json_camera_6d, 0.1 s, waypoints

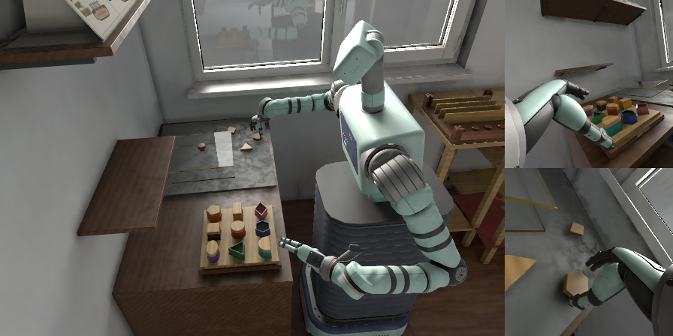R 24 -174 1728, 5 78 63, -49 -53 69, 62, tips 13 2 104, 20 77 105, 5 77 105. L 131 234 1037, -27 3 96, 87 43 23, 81, tips 13 10 103, 18 -89 104, 3 -90 105. Base. Camera 1005, -6 -77 -63
{"right": {"position": [0.024, -0.174, 1.728], "rotation": [-0.870, 0.346, -0.351, -0.490, -0.529, 0.693], "gripper": 0.062, "thumb": [0.013, 0.002, 0.104], "index": [0.020, 0.077, 0.105], "middle": [0.005, 0.077, 0.105]}, "left": {"position": [0.131, 0.234, 1.037], "rotation": [0.410, -0.900, 0.145, 0.871, 0.434, 0.229], "gripper": 0.081, "thumb": [0.013, 0.010, 0.103], "index": [0.018, -0.089, 0.104], "middle": [0.003, -0.090, 0.105]}, "base": [0.000, 0.000, 0.000]}

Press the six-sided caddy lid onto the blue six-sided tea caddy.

{"right": {"position": [0.025, -0.167, 1.733], "rotation": [-0.869, 0.345, -0.355, -0.492, -0.527, 0.692], "gripper": 0.061, "thumb": [0.013, 0.002, 0.104], "index": [0.020, 0.077, 0.105], "middle": [0.005, 0.077, 0.105]}, "left": {"position": [0.131, 0.234, 1.037], "rotation": [0.409, -0.901, 0.141, 0.872, 0.432, 0.229], "gripper": 0.081, "thumb": [0.013, 0.010, 0.103], "index": [0.018, -0.089, 0.104], "middle": [0.003, -0.089, 0.105]}, "base": [0.000, 0.000, -0.001]}
